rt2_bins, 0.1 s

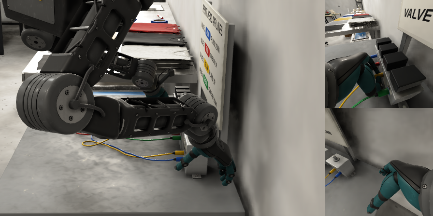R 242 -212 102, -3 53 -85, 90 -36 -26, 96, tips 15 -12 123, 21 106 124, 4 106 125, -13 107 122. L 551 307 31, 35 -31 -88, -52 -85 9, 0, tips 17 -36 106, 19 -57 108, 7 -45 63, -10 -43 55. Base. Camera -557 -1110 666, 57 76 -32, 80 -60 2

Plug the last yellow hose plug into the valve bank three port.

0 128 128 128 128 128 128 0 128 128 128 128 128 128 128 128 128 128 128 128 130 127 129 128 128 128 255 126 136 132 126 120 133 128 128 128 128 128 128 128 128 128
